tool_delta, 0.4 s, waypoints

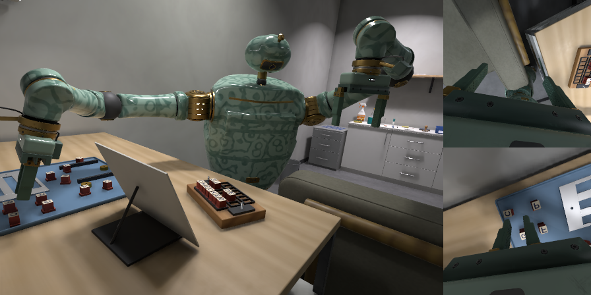R -392 235 469, -22 96 -18, -67 -1 74, 25. L 359 70 645, 0 100 0, -98 0 -19, 110. Base. Camera 301, 2 24 97, 100 -6 0

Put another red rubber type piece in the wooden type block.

R509480515499503502500 L500500500
